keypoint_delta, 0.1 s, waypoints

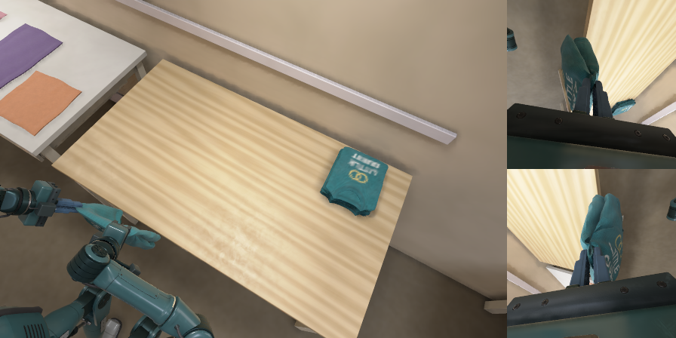R -337 807 207, -7 86 51, -43 44 -79, 8. L -495 809 288, 47 85 21, 43 -43 79, 6. Base. Camera 1844, 3 89 46, 100 -3 0

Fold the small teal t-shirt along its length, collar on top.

R499524495495502495499498502 L496524496499502492503498499 B500500500
